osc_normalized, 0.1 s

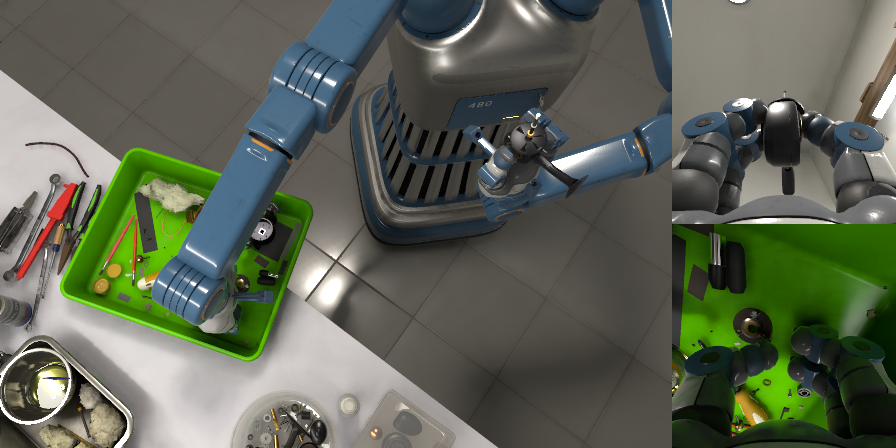R 512 -563 26, -11 3 -99, 97 -20 -11, 8, tips 0 -16 108, 15 15 109, -15 14 109. L 429 -135 312, 5 -20 98, 49 -85 -20, 22, tips 0 23 115, 15 -22 117, -15 -22 117. Camera 687 -402 901, -31 4 -95, 14 99 0

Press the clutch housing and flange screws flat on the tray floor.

[-0.005, 0.001, 0.002, -0.002, -0.013, 0.000, 0.85, 0.000, 0.000, 0.000, 0.000, 0.000, 0.000, 0.000, 0.000, 0.000, 0.000, 0.000, 0.000, 0.000, 0.000, 0.000, 0.87, 0.000, 0.000, 0.000, 0.000, 0.000, 0.000, 0.000, 0.000, 0.000]
